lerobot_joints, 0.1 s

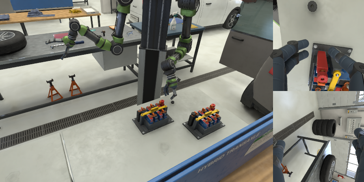R joints 61 5 126 0 -109 -1, 336 -672 389, 44 -76 -47, 24 -41 88, 126, tips 0 -75 146, 12 74 147, -12 74 147. L joints -20 -24 116 -36 -75 -112, 342 188 127, 0 -1 -100, 73 68 -1, 36, tips 0 27 146, 12 -26 146, -12 -26 146. Torso joints 841. Base. Camera 1379 120 911, -79 -14 -60, -19 98 3
{"right_j1.pos": 60.6, "right_j2.pos": 4.9, "right_j3.pos": 125.7, "right_j4.pos": 0.0, "right_j5.pos": -108.7, "right_j6.pos": -0.6, "right_grip.pos": 100, "right_thumb_x.pos": 0.0, "right_thumb_y.pos": -74.9, "right_thumb_z.pos": 145.6, "right_index_x.pos": 11.5, "right_index_y.pos": 73.7, "right_index_z.pos": 146.7, "right_middle_x.pos": -11.5, "right_middle_y.pos": 73.7, "right_middle_z.pos": 146.7, "left_j1.pos": -20.4, "left_j2.pos": -24.2, "left_j3.pos": 116.3, "left_j4.pos": -35.9, "left_j5.pos": -74.7, "left_j6.pos": -112.3, "left_grip.pos": 29, "left_thumb_x.pos": 0.0, "left_thumb_y.pos": 27.2, "left_thumb_z.pos": 145.6, "left_index_x.pos": 11.5, "left_index_y.pos": -26.3, "left_index_z.pos": 146.3, "left_middle_x.pos": -11.5, "left_middle_y.pos": -25.9, "left_middle_z.pos": 146.1, "t1.pos": 841.4, "forward.pos": 0.0, "left.pos": 0.0, "turn_left.pos": 0.0}

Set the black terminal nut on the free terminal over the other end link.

{"right_j1.pos": 60.5, "right_j2.pos": 4.9, "right_j3.pos": 125.6, "right_j4.pos": 0.0, "right_j5.pos": -108.6, "right_j6.pos": -0.6, "right_grip.pos": 100, "right_thumb_x.pos": 0.0, "right_thumb_y.pos": -74.8, "right_thumb_z.pos": 145.6, "right_index_x.pos": 11.5, "right_index_y.pos": 73.6, "right_index_z.pos": 146.8, "right_middle_x.pos": -11.5, "right_middle_y.pos": 73.6, "right_middle_z.pos": 146.8, "left_j1.pos": -19.5, "left_j2.pos": -26.5, "left_j3.pos": 109.4, "left_j4.pos": -40.5, "left_j5.pos": -83.8, "left_j6.pos": -86.2, "left_grip.pos": 29, "left_thumb_x.pos": 0.0, "left_thumb_y.pos": 27.2, "left_thumb_z.pos": 145.7, "left_index_x.pos": 11.5, "left_index_y.pos": -26.4, "left_index_z.pos": 146.3, "left_middle_x.pos": -11.5, "left_middle_y.pos": -26.0, "left_middle_z.pos": 146.2, "t1.pos": 841.4, "forward.pos": -0.1, "left.pos": -0.1, "turn_left.pos": 0.0}
